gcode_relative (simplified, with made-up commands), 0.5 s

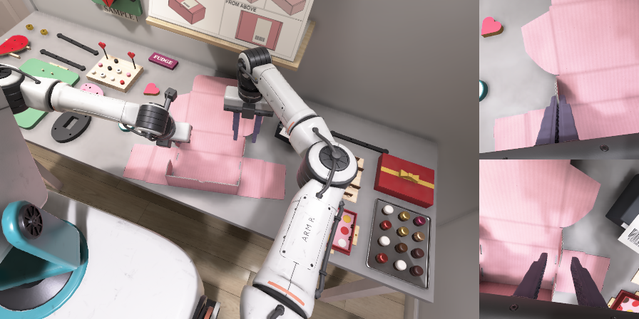R 558 -89 906, -9 -3 -100, 22 -98 1, 44. L 505 114 850, 40 9 -91, 22 -98 0, 2. Base. Camera 90 -191 1601, 48 11 -87, 34 -94 7

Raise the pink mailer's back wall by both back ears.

T1 G91 G1 X-3.9 Y-2.0 Z-33.7
T2 G91 G1 X-14.4 Y-3.7 Z0.4 A4.0 B-16.4 C-0.4 S0.0
